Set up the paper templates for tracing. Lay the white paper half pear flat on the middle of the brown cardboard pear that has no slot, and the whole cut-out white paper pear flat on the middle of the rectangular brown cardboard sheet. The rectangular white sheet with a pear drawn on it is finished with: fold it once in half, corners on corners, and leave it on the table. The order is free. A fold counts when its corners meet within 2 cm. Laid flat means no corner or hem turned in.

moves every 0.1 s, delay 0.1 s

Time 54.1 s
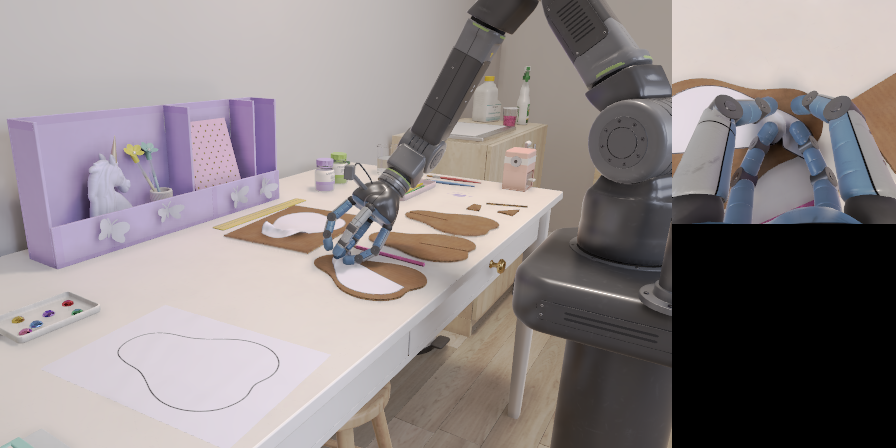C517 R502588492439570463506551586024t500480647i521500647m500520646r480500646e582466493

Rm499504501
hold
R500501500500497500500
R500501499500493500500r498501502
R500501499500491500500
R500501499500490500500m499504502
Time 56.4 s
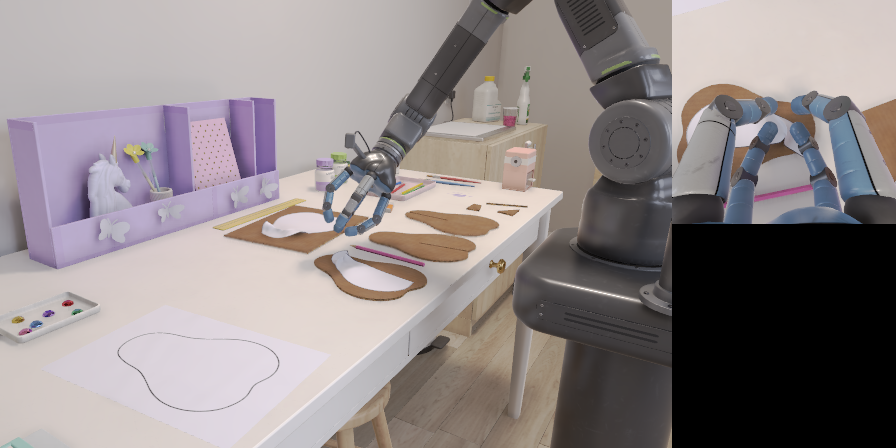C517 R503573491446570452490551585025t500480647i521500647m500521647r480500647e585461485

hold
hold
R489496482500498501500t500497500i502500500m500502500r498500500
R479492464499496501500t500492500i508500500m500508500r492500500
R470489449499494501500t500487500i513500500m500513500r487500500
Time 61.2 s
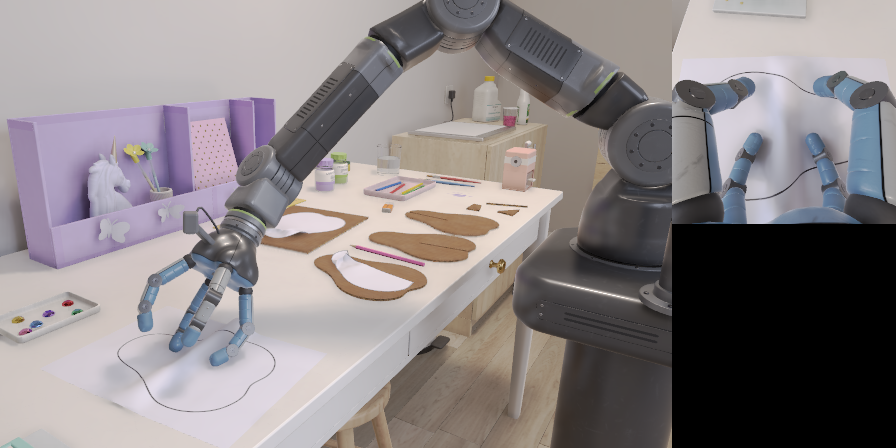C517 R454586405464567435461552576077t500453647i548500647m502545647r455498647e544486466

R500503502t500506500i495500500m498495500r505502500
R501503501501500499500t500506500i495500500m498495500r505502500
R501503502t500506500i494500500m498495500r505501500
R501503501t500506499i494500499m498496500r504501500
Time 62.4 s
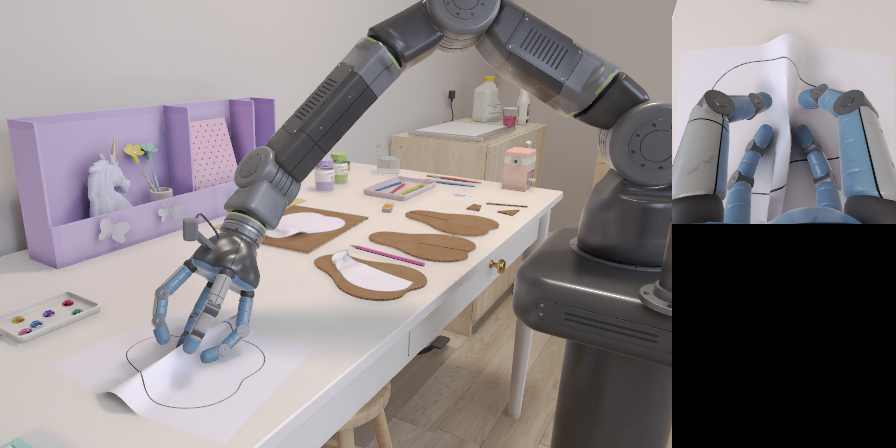C517 R454589406466570438462550578037t500473647i530500647m501526646r474499646e543486464

R501502501t500505500i495500500m499496501r504501501
R501502501501500500500t500505500i495500500m499496501r504501501
R501502501t500505500i495500500m499496500r504501500
R501502501501500499500t500505500i495500500m499495500r505501500
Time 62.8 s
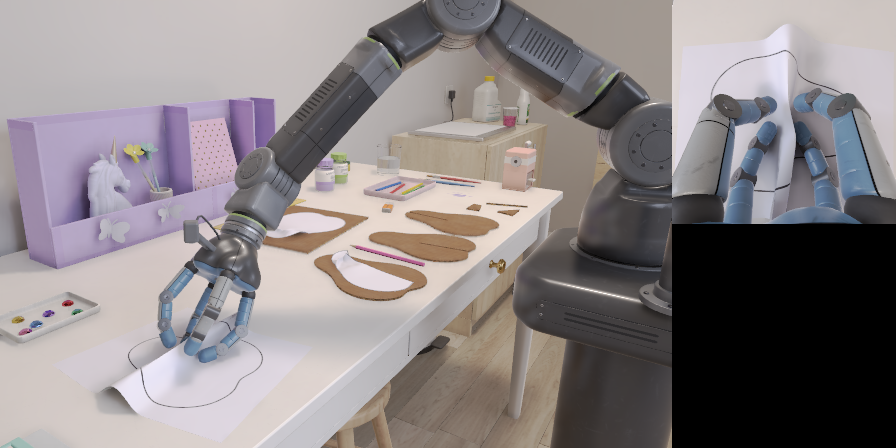C517 R455589407466571438462550578025t500480647i524500647m501521647r480499647e543485463

R501503502501500499500t500505500i494500500m499495500r505501500
Rt500505500i494500500m499495500r505501500
R501502502501500500500t500505500i494500500m499495500r505501500
Rt500505500i494500499m498496500r505502500
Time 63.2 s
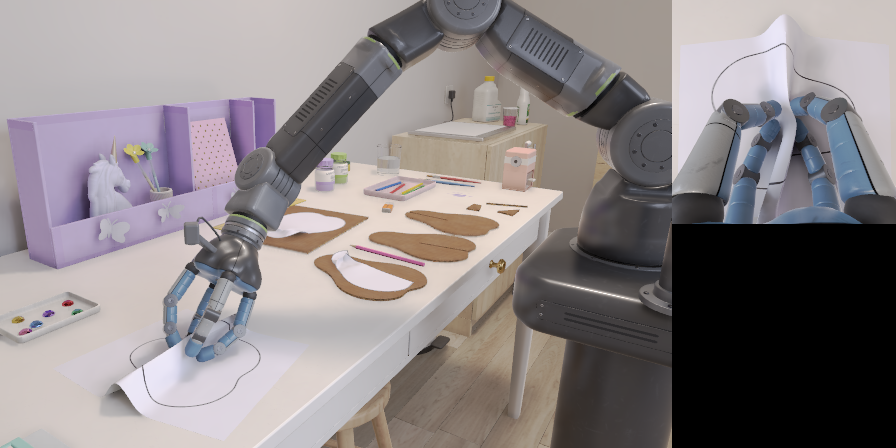C517 R455590407467572439462549579012t500486647i518500647m502514646r485498647e543485463

R501500502501500500500t500505500i494500499m498496500r505502500
R500499502t500505500i494500500m498496501r506502500
R501498502t500506499m498495500r507502499
Rt500507499i493500499m499493499r508502499
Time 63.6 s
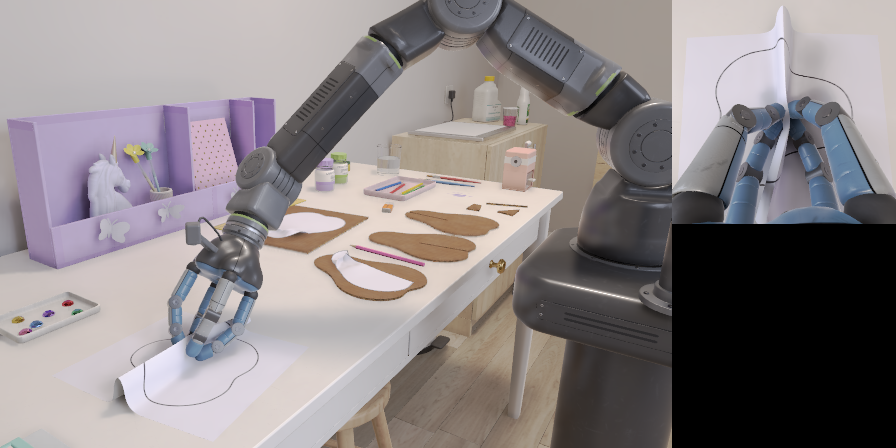C517 R455590408467573440462548579004t500491648i513500648m501511647r489498648e544485463

R501498502t500508498i491500498m499492498r509502499
R501498501t500503498i495499498m498496498r511501500
R501497502t500515491i478499488m498479488r521501487
Rt500527483i464499475m498464475r536501471
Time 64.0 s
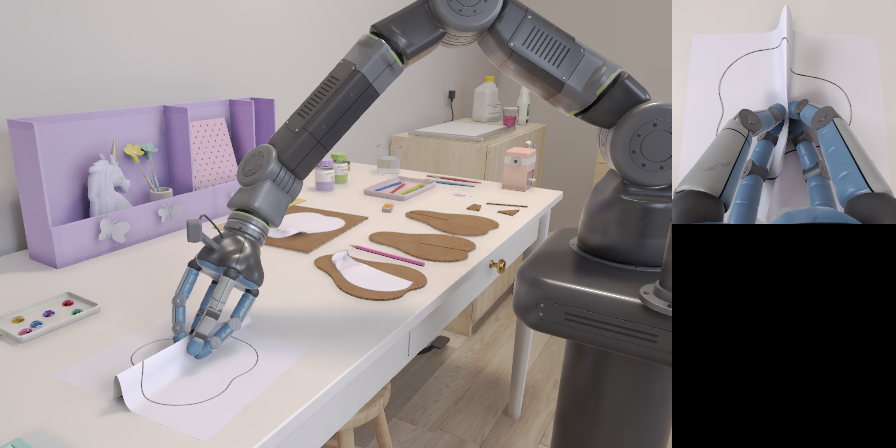C517 R456589409467573440462548579003t500492649i512501649m502511649r491499651e544484463

R501498502t500534475i456499462m498455461r545501455
Rr545502457
Rm498457462r545501458
Ri459497464
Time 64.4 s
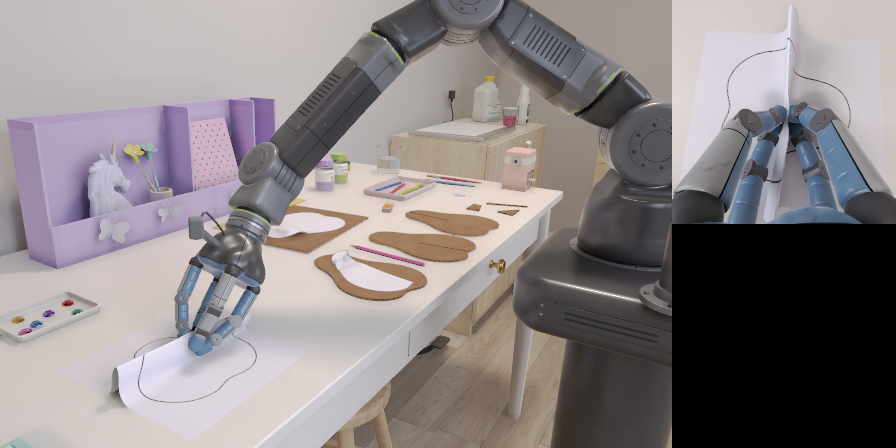C517 R456589409467573440462548579000t500494648i509503648m502509648r492499650e545484463

hold
R499500500
hold
hold
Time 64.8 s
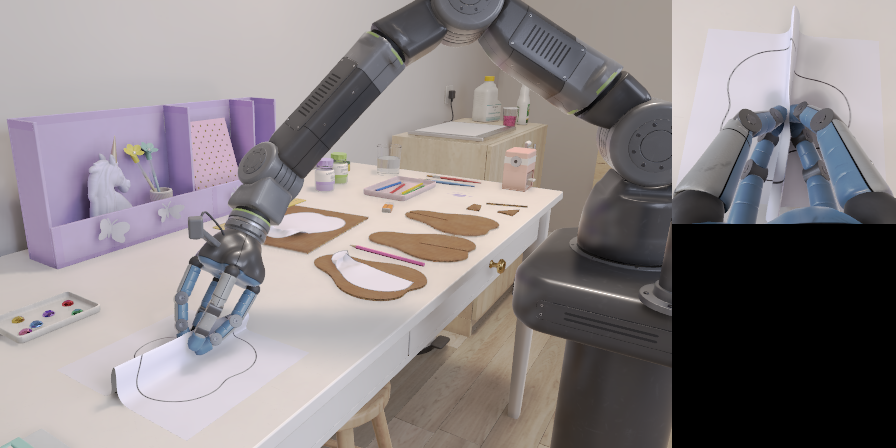C517 R456589409467573440462548579000t500494648i509503648m502509648r492499650e545484463

hold
R500484500
R500468500
R498457501502501502500i458497463
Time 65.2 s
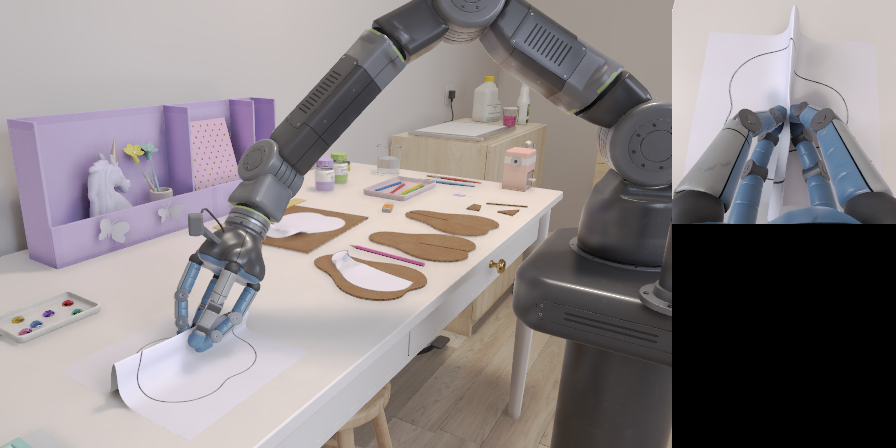C517 R456586409467573440462548579000t500494647i509503648m502509648r492499650e545483463

R498458501503500505500
R497461502506500510500r544501459
R496464503508500515500
R494467503510500518500
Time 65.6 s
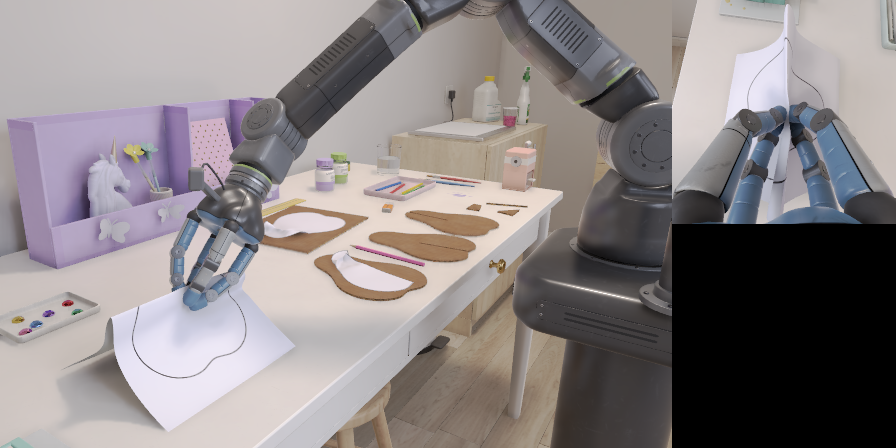C517 R455572410462573443459542581000t500495647i509503648m502509648r492499650e552474461

R493468504511500519500
R494469503511500518500
R494470503510500517500
R496479502507500512500
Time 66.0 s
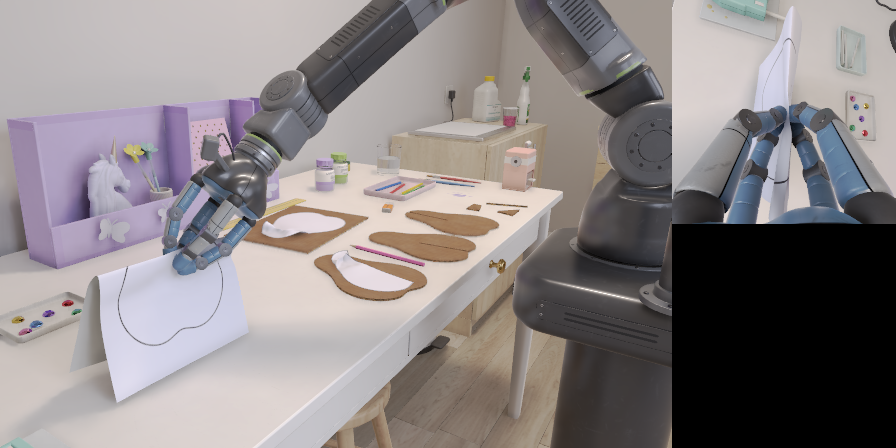C517 R452559411444568453452519585000t500495647i509503648m502509648r492499649e561466461

hold
hold
hold
hold
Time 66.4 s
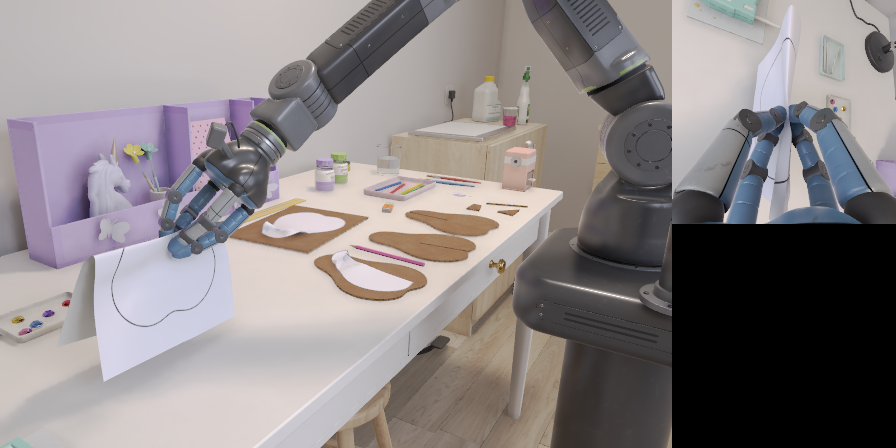C517 R452556412440566455451514586000t500495647i509502648m502509648r492499649e562465462

hold
hold
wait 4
R498500501503500507500
R496501502507500513500
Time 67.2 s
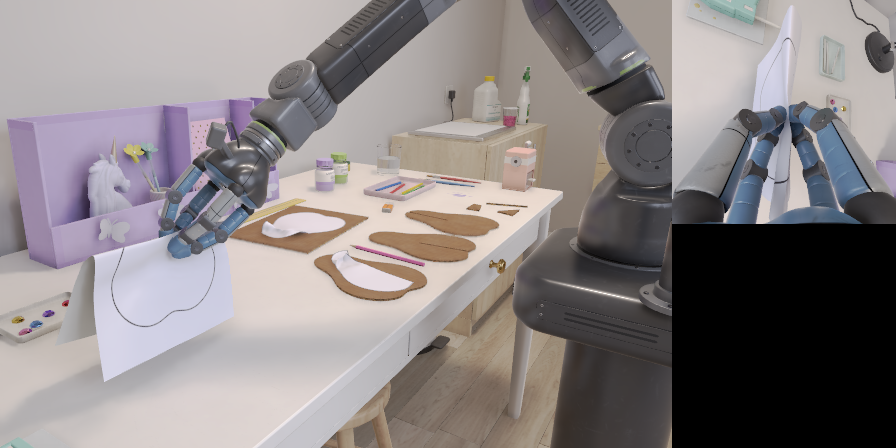C517 R452556412440566455451514586000t500495647i509502648m502509648r492499649e562465462

R495502504510500517500
R494500504511500518500e491534563
R493497505511500520500e491540559
R492495505510500521500
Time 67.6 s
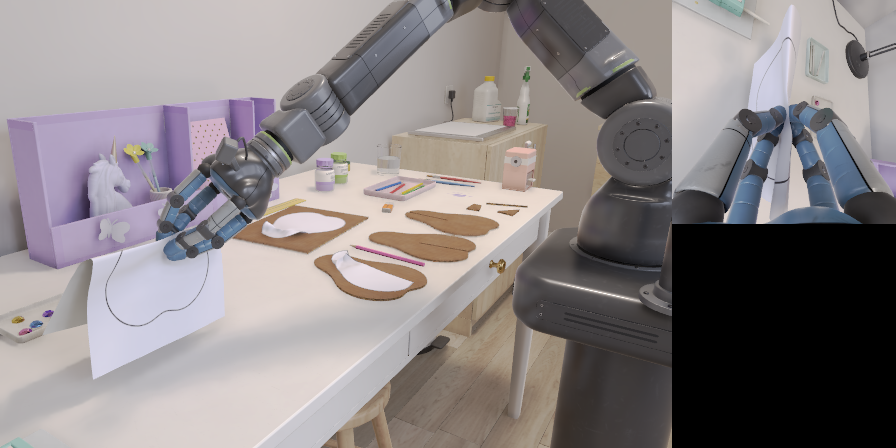C517 R450557413428558462450494586000t500495647i509502648m502509648r492499649e560475482

R493497504510500522500
R494501503510500521500
R497506501511500521500
R499511500511500520500
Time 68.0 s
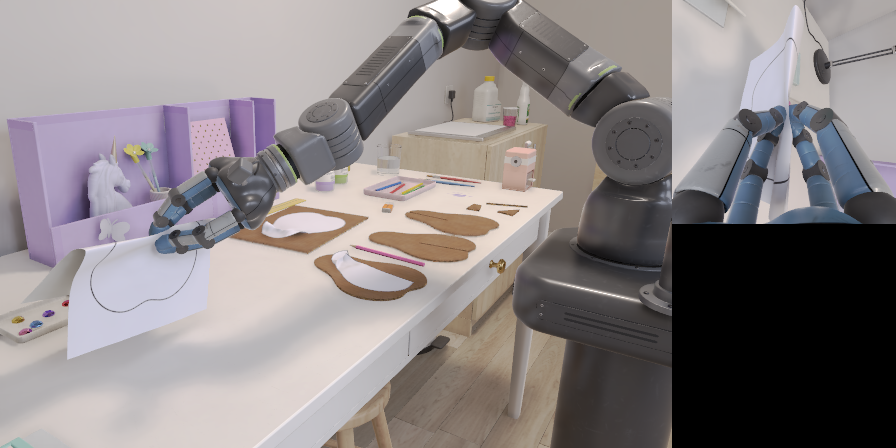C517 R447556414417545468453474584000t500494647i509502648m502509648r492499649e557485492

R502515498511500520500
R503517498511500520500
R505520497511500521500
R506521496511500520500e484541503
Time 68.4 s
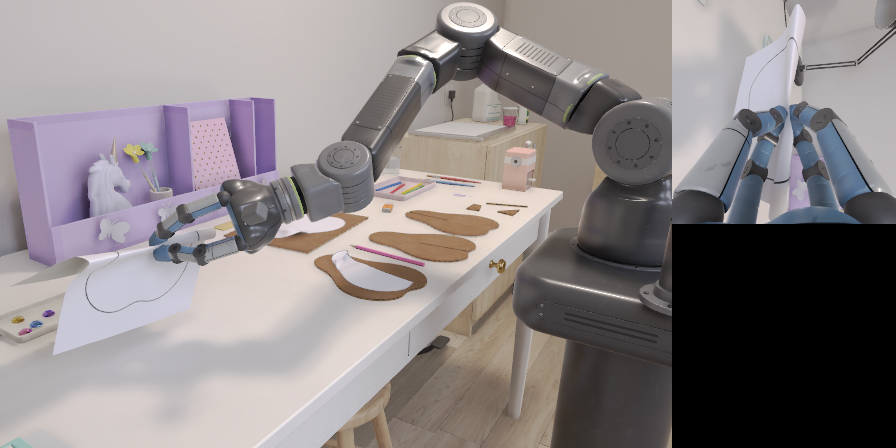C517 R447561414407526473463450579000t500494648i509502648m502509648r492499649e550501496

R510523494508500516500e486537501
R515524491505500510500
R519526489502500506500
R521527488
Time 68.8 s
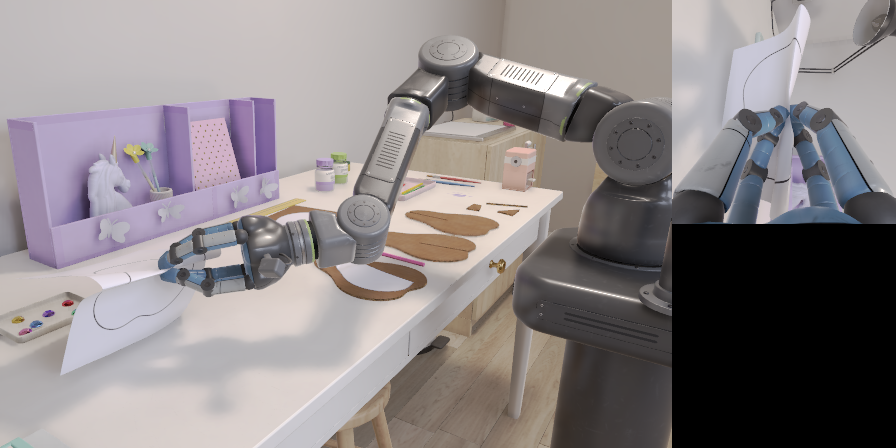C517 R450567413404512474472438574000t500494648i509502647m502509648r492499649e547510497

R522527487500500500500
R522526488498500495500
R523526487496500492500
R522522487495500491500
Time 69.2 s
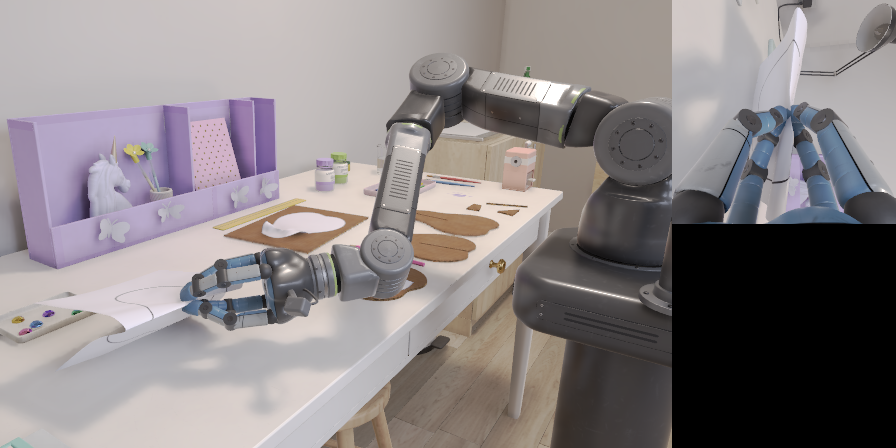C517 R458577409404512474473438574000t500494647i509503648m502509648r492499649e544517495

R517519491496500492500
hold
hold
hold
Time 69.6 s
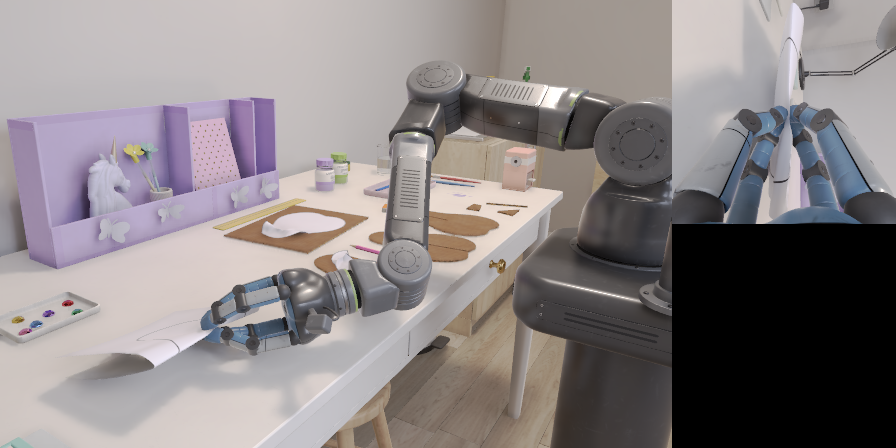C517 R464583405405519474468444577000t500495647i509503648m502509648r492499649e543519495

R500500500
hold
Rr544501461
R501500499497500495500t500525481i465497471m498463469r537501469
R501499499494500489500t500504494i487497488m498485487r513501488
R502498499491500484500t500486499i510497498m498509497r488501498
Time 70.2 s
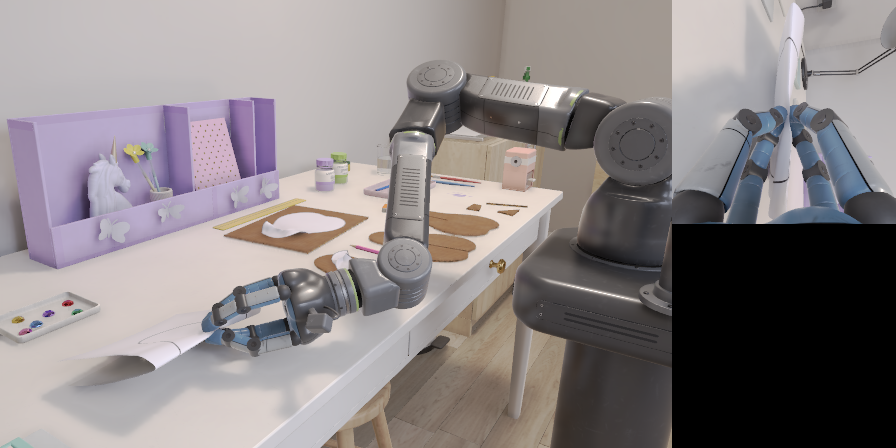C517 R464583405407523473465449578000t500494647i509503647m502509648r491499649e544518495

R503498498490500482500t500484500i516497499m498516499r483501498e510486509
R503498498489500481500t500480501i518497501m499518501r482502499
R503497498489500481500t500489500i511499501m500511501r489500500
R504497498489500481500t500497500i504500501r496500500
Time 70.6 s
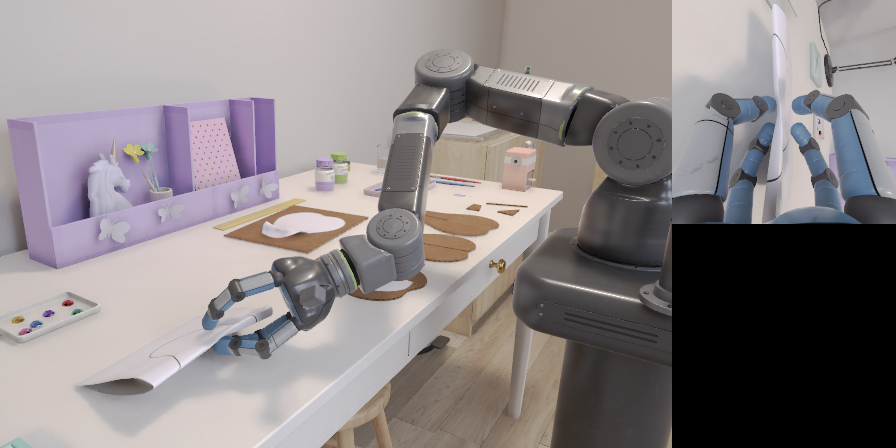C517 R465583404412538470456465583033t500475646i524500646m500524646r476500646e546514497

R504497498489500481500m500500501
R504497498490500481500i499500500m500499500r501500500
R503496498490500481500i499500500m500499500
R503495497489500481500
